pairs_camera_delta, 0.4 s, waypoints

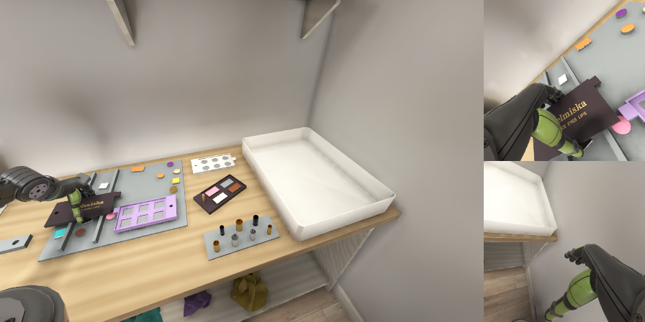R 418 164 285, 0 79 61, 39 -56 73, 96, tips 15 -12 123, 21 106 124, 4 106 125, -13 107 122, -28 104 102. L -515 149 646, -1 81 59, 29 56 -77, 96, tips 15 9 124, 21 -102 125, 4 -102 125, -13 -102 122, -27 -97 106. Base. Camera 546, 0 -79 -61

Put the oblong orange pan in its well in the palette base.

R: position x=+0 y=+0 z=+0 | L: position x=+0 y=-15 z=-11 rotation rx=-0.2 ry=+0.1 rz=-0.1 thumb thumb_x=+0 thumb_y=+4 thumb_z=-1 index index_x=+0 index_y=-5 index_z=-1 middle middle_x=+0 middle_y=-6 middle_z=+0 ring ring_x=+0 ring_y=-6 ring_z=-1 little little_x=+0 little_y=-9 little_z=-5 | base forward=+0 left=+0 turn_left=+0.0
